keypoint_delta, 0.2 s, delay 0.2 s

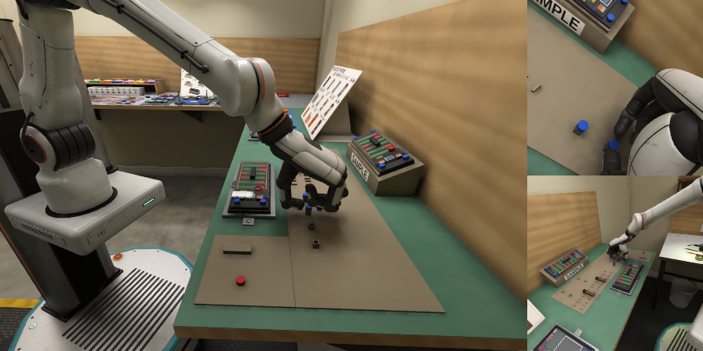R 103 308 428, 0 100 1, 100 0 -3, 10, tips 24 44 155, 24 90 157, 9 61 105, -15 57 94, -31 55 84. Base. Camera 1143, 0 46 89, 100 -1 0

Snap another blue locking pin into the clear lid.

R499502501503500498503500498t500500500i500500500m500500501r500500500l500500500 B500500500
